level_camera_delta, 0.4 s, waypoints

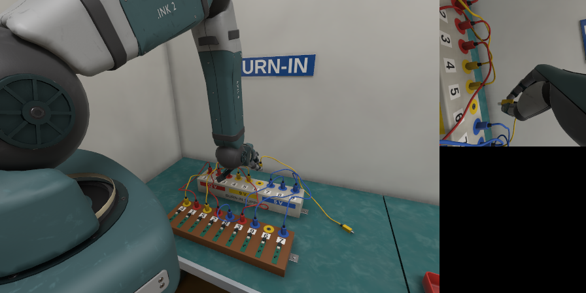R 118 368 676, 59 75 30, -6 -32 94, 1, tips 16 35 124, 16 58 125, 6 45 62. Base. Camera 508, -2 39 92, 100 6 0

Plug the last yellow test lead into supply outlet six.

R500531500500500500499t500510497i501491497m500500501 B500500500
